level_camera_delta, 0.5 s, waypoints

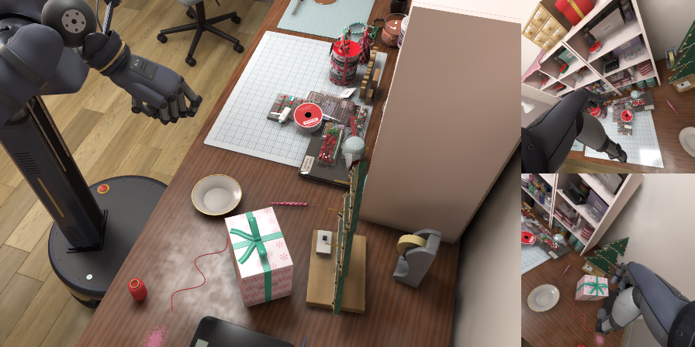R -171 572 578, 1 100 2, 99 0 -16, 33, tips 16 12 113, 16 77 109, 6 43 74, -10 40 66, -21 39 60. L -61 508 870, 0 100 0, -100 0 -8, 96, tips 15 12 123, 21 -106 124, 4 -106 125, -13 -107 122, -28 -104 102. Camera 1010, -1 79 62, 100 2 0

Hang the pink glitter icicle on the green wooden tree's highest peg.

R544614485501536498481t501511493i501490498m500500500r500500500l500500500 L500500501
